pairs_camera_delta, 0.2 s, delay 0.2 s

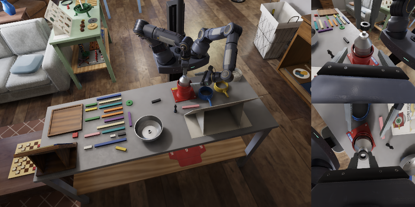R 202 -219 1310, 9 61 78, -14 79 -60, 30. L 272 -168 1330, -80 2 61, 40 -74 54, 95. Base. Camera 1151, -8 -62 -78

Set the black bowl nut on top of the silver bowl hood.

R: position x=+1 y=+5 z=+7 grip=-29 | L: position x=+0 y=+0 z=+0 rotation rx=-0.1 ry=+0.1 rz=-0.1 | base forward=+0 left=+0 turn_left=+0.0
